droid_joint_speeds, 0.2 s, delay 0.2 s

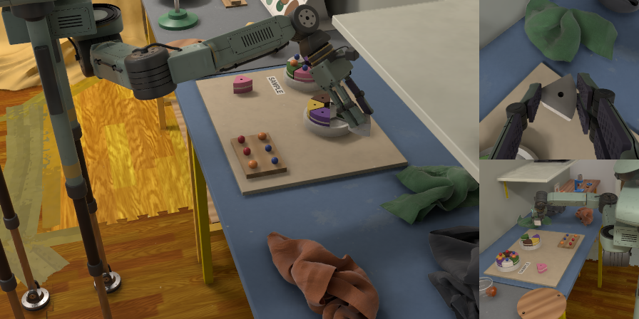R joints 80 105 -85 96 -115 78 71, 780 -390 128, 43 -53 -73, -77 -64 0, 41. Torso joints 560. Base. Camera 229 -1541 911, 18 79 -59, 97 -24 -3

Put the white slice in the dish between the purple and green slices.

[0.23, -0.11, 0.14, 0.25, 0.19, -0.31, -0.61, 0.74, 0.000, 0.000, 0.000, 0.00]
